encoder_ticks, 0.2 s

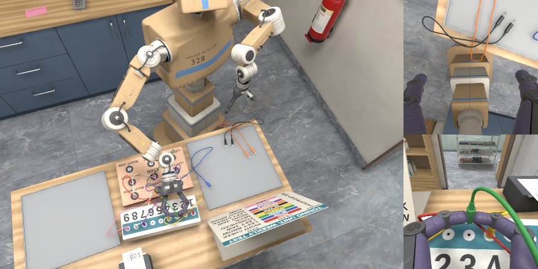R joints 67 68 -101 90 16 -48 -173, 566 -565 117, 84 -42 -33, -45 -89 0, 6, tips 0 -12 130, 0 10 130. L joints 118 -14 -103 78 -76 29 -87, 347 -18 188, 0 0 -100, 0 -100 0, 126, tips 0 75 146, 0 -74 147. Torso joints 530. Base. Camera 806 -690 1310, -34 33 -88, 65 76 3
2806,2816,894,3075,2227,1503,85,6,0,-12,130,0,10,130,3388,1885,881,2938,1182,2381,1061,126,0,75,146,0,-74,147,530,0,0,2048

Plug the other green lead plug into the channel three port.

2796,2797,874,3054,2258,1500,69,0,0,-5,126,0,-1,124,3388,1885,881,2938,1182,2382,1061,126,0,75,146,0,-74,147,530,0,0,2048
